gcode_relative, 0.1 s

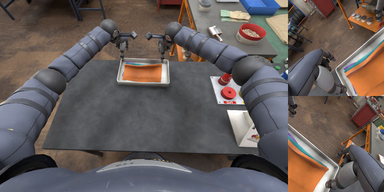R 695 -100 983, -7 0 -100, 100 6 -7, 51, tips 15 2 125, 15 93 126, 7 44 74, -10 41 66, -21 39 59. L 707 113 985, -7 0 -100, -98 18 7, 54, tips 15 0 125, 15 -95 126, 6 -44 74, -10 -40 66, -21 -39 60. Base. Head 0 60. Camera 117 0 1504, 50 0 -87, 0 -100 0

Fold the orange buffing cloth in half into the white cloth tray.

T1 G91 G1 X-2.2 Y-1.2 Z12.2 A0.0 B0.0 C0.0 S71.5
T1 M100 (index) 0.0 0.9 -0.6
T2 G91 G1 X-3.1 Y2.2 Z12.9 A0.0 B0.0 C0.0 S69.5
